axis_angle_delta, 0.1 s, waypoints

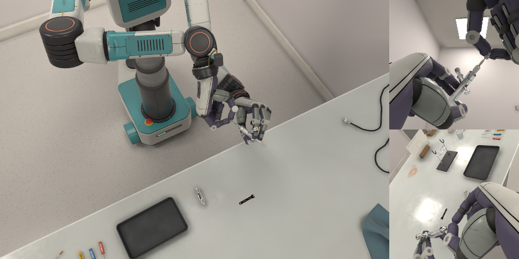R 665 9 1124, 64 53 -55, 29 -84 -47, 0, tips 19 39 104, 20 53 103, 7 33 70, -8 29 65, -17 31 57. L 711 51 1080, 89 -44 -12, -34 -46 -82, 21, tips 15 -29 122, 24 -65 122, 6 -66 123, -8 -29 64, -17 -31 56. Camera 1019 -266 1928, -42 20 -89, 45 89 -1

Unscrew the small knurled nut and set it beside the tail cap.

right position: -0.6 -0.5 0.5; rotation: 0.30 -0.24 -0.92 0.1; thumb: 0.0 1.2 -0.9; index: 0.2 -0.8 -0.5; middle: 0.0 0.0 -0.1; ring: -0.1 0.0 0.0; little: 0.1 0.0 0.1
left position: -0.1 -0.1 0.0; rotation: -0.11 0.99 0.01 0.4; gripper: 0.7; thumb: 0.3 -2.4 -0.9; index: -0.2 1.0 -0.2; middle: -0.1 1.1 -0.4; ring: 0.0 0.0 -0.1; little: 0.1 0.0 0.1
